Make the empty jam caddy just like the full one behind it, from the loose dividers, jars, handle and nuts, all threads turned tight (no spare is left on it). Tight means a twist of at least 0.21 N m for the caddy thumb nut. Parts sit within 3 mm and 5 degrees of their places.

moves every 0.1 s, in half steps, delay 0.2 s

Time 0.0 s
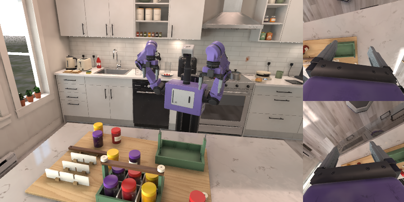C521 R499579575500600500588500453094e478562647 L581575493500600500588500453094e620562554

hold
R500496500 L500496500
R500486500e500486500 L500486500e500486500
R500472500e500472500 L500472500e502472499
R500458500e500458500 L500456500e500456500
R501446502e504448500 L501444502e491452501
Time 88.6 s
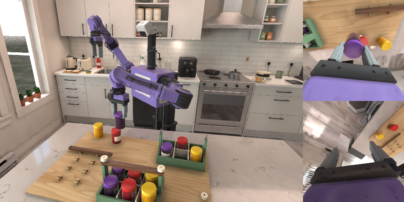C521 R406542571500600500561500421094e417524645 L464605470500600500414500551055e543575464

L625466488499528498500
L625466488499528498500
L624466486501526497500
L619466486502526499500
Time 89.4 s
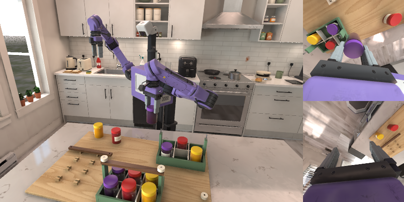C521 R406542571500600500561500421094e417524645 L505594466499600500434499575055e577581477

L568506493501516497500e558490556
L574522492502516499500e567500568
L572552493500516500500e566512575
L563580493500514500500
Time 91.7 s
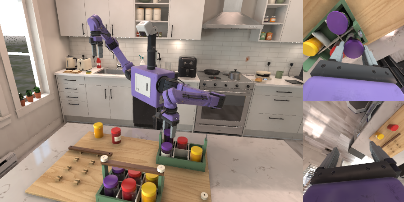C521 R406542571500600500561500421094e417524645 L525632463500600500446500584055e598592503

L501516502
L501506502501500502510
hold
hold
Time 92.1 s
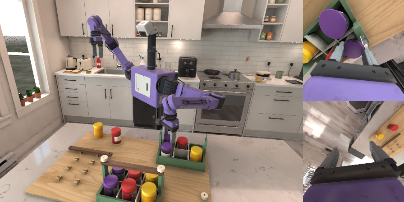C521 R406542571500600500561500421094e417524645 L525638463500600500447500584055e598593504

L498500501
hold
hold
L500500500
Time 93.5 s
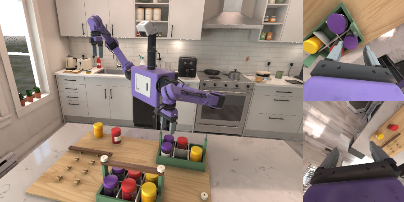C521 R406542571500600500561500421094e417524645 L520619465500600500444500583065e593589494

L397486530500480500500
L387512533500478500500
L381530534500476500500
L379538535501476502500
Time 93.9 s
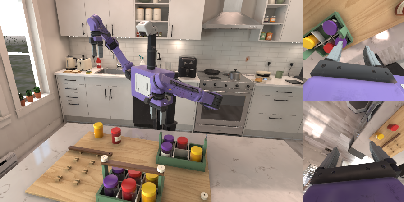C521 R406542571500600500561500421094e417524645 L504611469500600500435500576070e580584480

L379540535499476503500
L381542534499476503500
L381542534499476503500e384484456
L381544534499476503500e379496463
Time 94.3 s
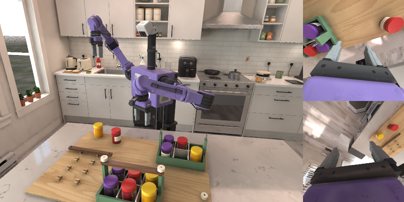C521 R406542571500600500561500421094e417524645 L483618475501600500425500566070e562578469

L383542533499478503500
L389540532499480503500
L408532528499482503500
L430524522499486503500
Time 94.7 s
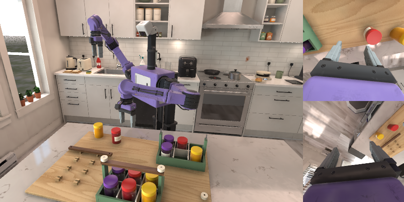C521 R406542571500600500561500421094e417524645 L462625481501600500416501554070e541578463

L452516514501490502500
L470512508501494502500
hold
L494502501
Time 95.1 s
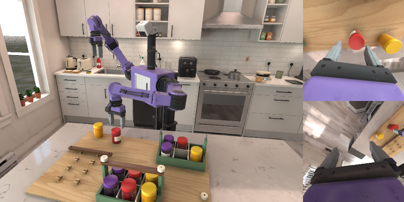C521 R406542571500600500561500421094e417524645 L450629485501600500412501547070e530578463

hold
hold
hold
hold
hold
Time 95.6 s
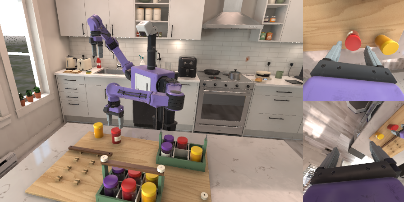C521 R406542571500600500561500421094e417524645 L449630485500600500412500547070e529579463

L502516499
L502532499
L502544499
L500544500
L500538500
L500528500
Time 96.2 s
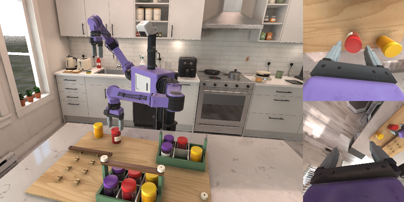C521 R406542571500600500561500421094e417524645 L449635485500600500412500547070e530581462

L500516500
L501506502
hold
hold
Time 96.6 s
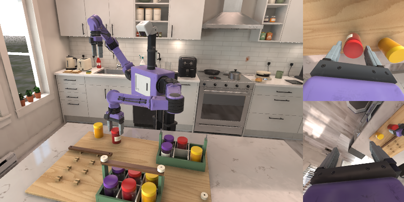C521 R406542571500600500561500421094e417524645 L449640485500600500412500547070e530582462

hold
L500500500500500500460
L500500500500500500460
L500500500500500500460
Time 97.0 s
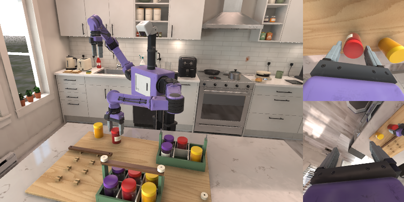C521 R406542571500600500561500421094e417524645 L449640485500600500412500547055e530582462

L500500500500500500490
L500500500500500500490
L500500500500500500490
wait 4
L505472497499498498500
L514444492499496498500
L537422481498488501500
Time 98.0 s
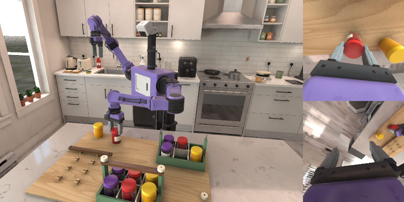C521 R406542571500600500561500421094e417524645 L449640485500600500412500547055e530582462

L564418470498478501500
L588418461500470500500
L600420454502466499500
L605424451502466499500
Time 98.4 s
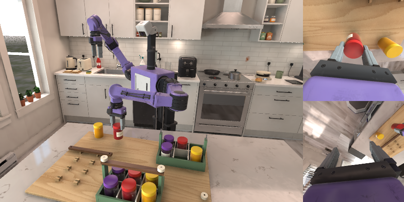C521 R406542571500600500561500421094e417524645 L456627481500600499408500539055e540577463

L605426451500466500500
L604426452499466498500
L604424452499466498500
L604424452501464497500
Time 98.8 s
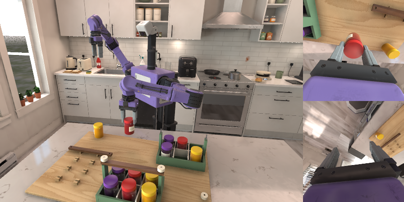C521 R406542571500600500561500421094e417524645 L475614472499600500402499519055e559577468

L600428454500466500500
L582444462502472499500
L561462469500478500500
L547474477499484498500
